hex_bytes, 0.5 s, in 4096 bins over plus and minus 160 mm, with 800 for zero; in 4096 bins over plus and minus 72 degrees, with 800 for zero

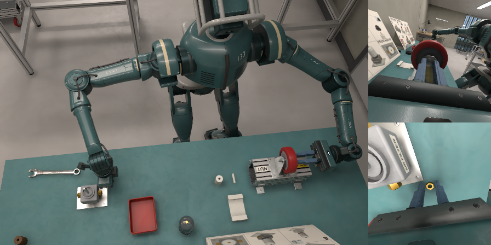R -277 1186 365, 0 100 -1, -9 1 100, 26. L 449 1037 407, -99 -3 -13, -13 2 99, 17. Base. Camera 1204, 2 88 47, 100 -2 0

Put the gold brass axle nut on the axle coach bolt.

7FB801869800800800C36800800800800800800D7F800800800
